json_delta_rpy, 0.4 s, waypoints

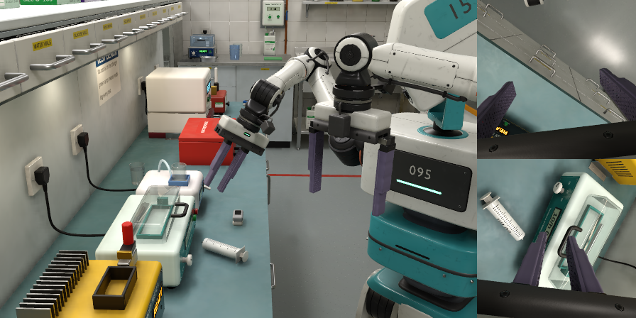R 329 -448 221, 46 -22 -86, 78 -37 51, 30. L 371 -28 335, 0 0 -100, 0 100 0, 128. Camera 1081 450 698, -64 -69 -33, -73 68 0

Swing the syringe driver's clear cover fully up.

{"right": {"position": {"x": 36.8, "y": -42.2, "z": -48.1}, "rotation": {"roll": -2.3, "pitch": -4.7, "yaw": -19.2}}, "left": {"position": {"x": 0.1, "y": 0.0, "z": -0.1}}}
